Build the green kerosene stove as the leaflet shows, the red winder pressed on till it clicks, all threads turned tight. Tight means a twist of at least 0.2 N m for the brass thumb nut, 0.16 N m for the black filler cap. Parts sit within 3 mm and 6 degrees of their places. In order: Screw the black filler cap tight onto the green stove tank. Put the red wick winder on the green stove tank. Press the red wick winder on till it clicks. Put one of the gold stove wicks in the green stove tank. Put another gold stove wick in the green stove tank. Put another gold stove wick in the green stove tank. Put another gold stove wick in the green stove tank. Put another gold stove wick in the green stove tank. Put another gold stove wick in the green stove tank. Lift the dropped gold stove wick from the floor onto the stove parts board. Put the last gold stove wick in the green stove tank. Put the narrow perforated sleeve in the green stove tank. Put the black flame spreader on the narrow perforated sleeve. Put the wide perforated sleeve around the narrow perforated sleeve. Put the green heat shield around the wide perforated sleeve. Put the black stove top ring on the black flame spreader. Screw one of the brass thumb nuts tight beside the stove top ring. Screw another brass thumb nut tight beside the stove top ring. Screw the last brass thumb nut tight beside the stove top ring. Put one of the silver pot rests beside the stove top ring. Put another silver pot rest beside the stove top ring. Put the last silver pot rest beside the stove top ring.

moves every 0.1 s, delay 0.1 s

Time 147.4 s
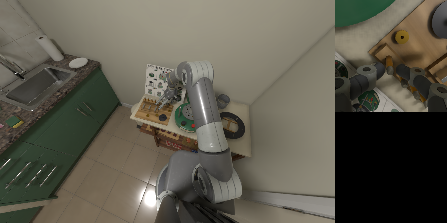C557 R505703409494600496413493451015t500478676i530624657m500517678r470625657e528570339

R500500500t500505500m500494500
Rt500501500m500498499
Rt500503498i500498502m500493496r500499501
Rt500507497i500494505m500488494r500495504
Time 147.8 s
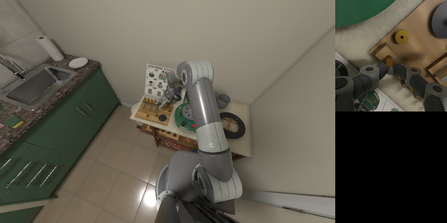C557 R505703409494600496413493451008t500482676i530624657m500513679r470625657e528570339

Rt500509496i500493506m500485493r500491508
Ri500492506m500486494
Ri500492506r500492506
Ri500492506r500492506
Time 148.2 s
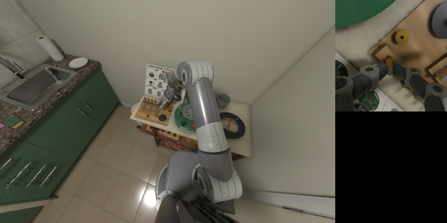C557 R505703409494600496413493451006t500482675i530615664m500512678r470616665e528570339

Ri500492505r500492506
R500498500i500492505r500492505
R500489500i500492505r500496502
R500478500i500492505
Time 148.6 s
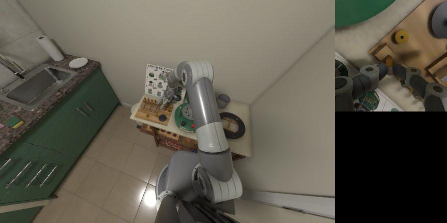C557 R505702409494600496413493451006t500482675i530607670m500512678r470606671e528570339

R501467500i500492504r500496502
R501459500i500493503r500494503e499477485
R500449500500500500500i500495502r500493504
R500442499
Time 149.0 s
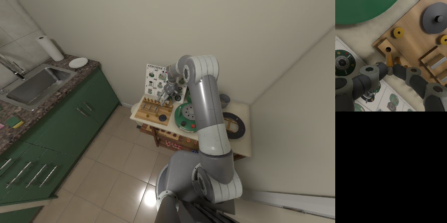C557 R506687409494600497413493451006t500482675i530597675m500512678r470602673e529562334

R508442495i500498501r500496502
R518448491
R531462483
R542476477499499500500
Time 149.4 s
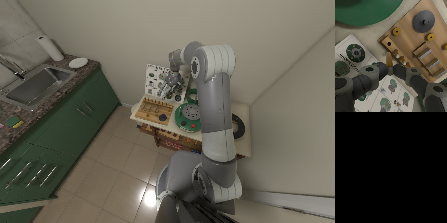C557 R511663406494600498413493451006t500482675i530595676m500512678r470597676e532549324

R549489473r500498500
R553497470e518481479
R554501469
R554501470499499499500
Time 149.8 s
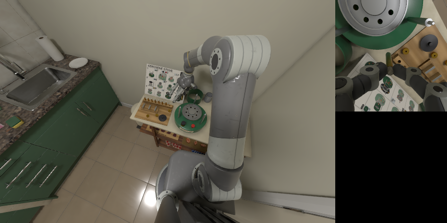C557 R532659394493600497414493450006t500482675i530595676m500512678r470595676e541538313

R554502470
R552505471
R543515476
R531524483
